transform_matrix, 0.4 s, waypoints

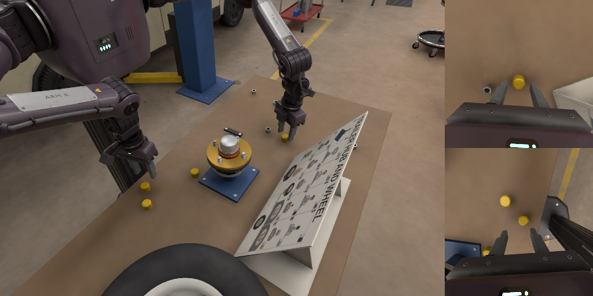R 279 -145 82, 3 1 -100, -97 -23 -3, 48. L 559 290 38, 0 0 -100, 88 -48 0, 48. Base. Camera 763 -406 664, -41 57 -71, 83 55 -4
right matrix: 0.225 -0.974 0.029 0.279 -0.974 -0.225 0.011 -0.145 -0.004 -0.030 -1.000 0.082; gripper: 0.048
left matrix: 0.481 0.877 0.003 0.559 0.877 -0.481 -0.003 0.290 -0.002 0.004 -1.000 0.038; gripper: 0.048
base: 0.000 0.000 0.000

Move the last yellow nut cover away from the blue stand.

right matrix: 0.788 -0.603 0.126 0.323 -0.608 -0.794 0.001 -0.080 0.099 -0.077 -0.992 0.085
left matrix: 0.481 0.877 0.001 0.559 0.877 -0.481 -0.004 0.291 -0.003 0.002 -1.000 0.070
